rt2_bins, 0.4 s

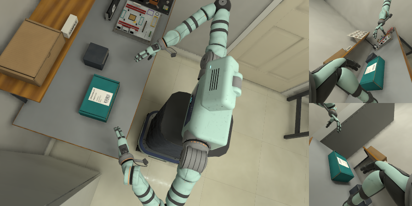R 400 -211 987, 39 35 -85, 58 62 52, 81, tips 13 -11 103, 18 89 104, 3 90 105. L 373 236 999, 31 -36 -88, -55 69 -47, 81, tips 12 11 103, 18 -89 104, 3 -90 105. Base. Camera 354 352 1961, -8 -33 -94, -94 -29 19

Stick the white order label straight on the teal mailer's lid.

0 116 118 133 125 134 141 0 128 128 128 128 128 128 128 128 128 129 128 128 129 127 128 0 128 128 128 128 128 128 128 128 128 128 128 128
